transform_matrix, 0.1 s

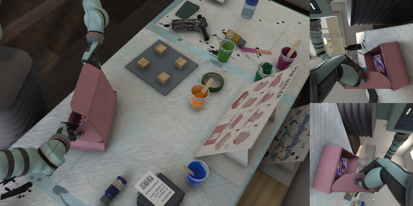R 454 -167 160, 53 50 -69, -65 76 6, 0, tips 13 34 104, 18 43 105, 7 44 104. L 444 91 160, 57 -46 -69, 58 81 -6, 0, tips 12 -33 104, 18 -42 105, 5 -44 104. Base. Camera 740 -642 1089, -6 57 -82, 98 17 5
right matrix: -0.552 -0.648 0.525 0.454 -0.411 0.759 0.505 -0.167 -0.726 0.063 -0.685 0.160; gripper: 0.000; thumb: 0.013 0.034 0.104; index: 0.018 0.043 0.105; middle: 0.007 0.044 0.104
left matrix: -0.582 0.582 0.568 0.444 0.366 0.811 -0.457 0.091 -0.726 -0.058 -0.685 0.160; gripper: 0.000; thumb: 0.012 -0.033 0.104; index: 0.018 -0.042 0.105; middle: 0.005 -0.044 0.104
base: 0.000 0.000 0.000

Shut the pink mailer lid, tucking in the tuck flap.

right matrix: -0.640 -0.570 0.515 0.457 -0.332 0.810 0.484 -0.157 -0.693 0.139 -0.708 0.164; thumb: 0.019 0.066 0.085; index: 0.015 0.020 0.092; middle: 0.004 0.034 0.098
left matrix: -0.663 0.502 0.555 0.448 0.280 0.854 -0.438 0.083 -0.694 -0.134 -0.707 0.164; thumb: 0.018 -0.067 0.084; index: 0.015 -0.019 0.092; middle: 0.004 -0.035 0.098
